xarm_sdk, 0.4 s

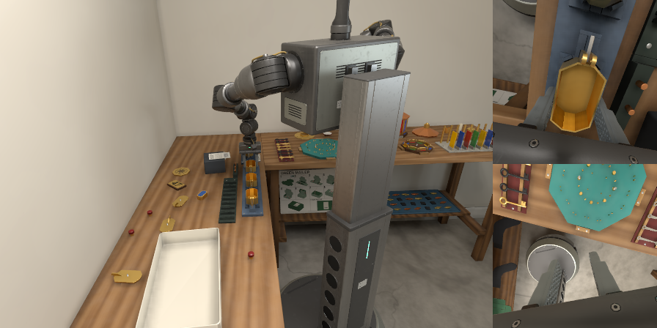R 440 -341 284, 0 0 -100, -1 -100 0, 40. L 534 86 48, -1 0 -100, 48 88 0, 51. Base. Camera -756 787 762, 80 -42 -43, -48 -88 -4
right.set_servo_cartesian([440.3, -341.0, 283.6, 179.9, -0.2, -0.4])
right.set_gripper_position(309)
left.set_servo_cartesian([533.6, 86.0, 48.3, -179.8, -0.3, 151.2])
left.set_gripper_position(391)
base.move(0.0, 0.0, 0.0)

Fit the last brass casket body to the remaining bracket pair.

right.set_servo_cartesian([440.2, -341.1, 283.6, 179.9, -0.2, -0.4])
left.set_servo_cartesian([533.0, 85.9, 48.1, -179.9, -0.3, 151.2])
left.set_gripper_position(484)
